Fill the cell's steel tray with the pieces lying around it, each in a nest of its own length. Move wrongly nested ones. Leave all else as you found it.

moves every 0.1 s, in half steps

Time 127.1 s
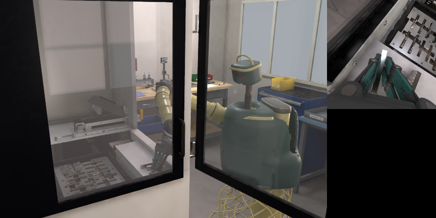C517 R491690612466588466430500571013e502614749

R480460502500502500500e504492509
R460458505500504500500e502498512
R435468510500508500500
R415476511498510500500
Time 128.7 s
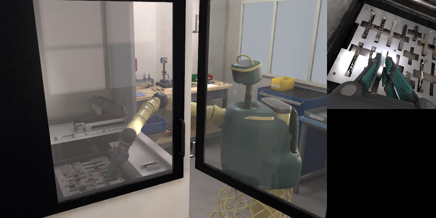C517 R427706621459588477452500587013e495633744

R468538504498506502500
R480528502
R490520500
R494514499
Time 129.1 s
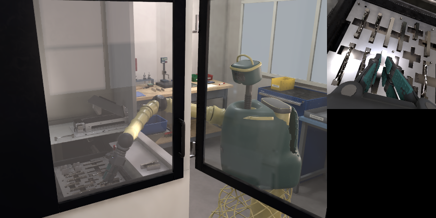C517 R423712621457588477453501588013e494638743

hold
hold
hold
R500500500
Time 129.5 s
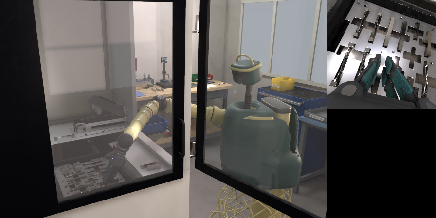C517 R423712621457587477453500588013e494638742

R500506500502502498500
R500510500
R500510500
R500510500
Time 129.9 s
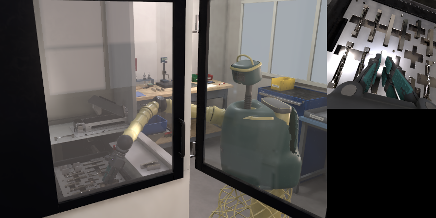C517 R422715621458588478454500589013e493639742

R500510500
R502510500
R502510500
R502510500
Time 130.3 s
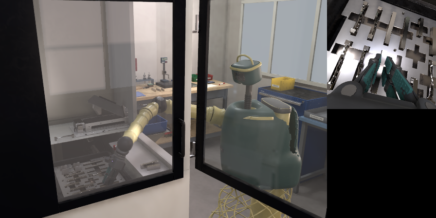C517 R422717621458588478454500589013e493640741

R500510500500500500513
R500506500
hold
hold
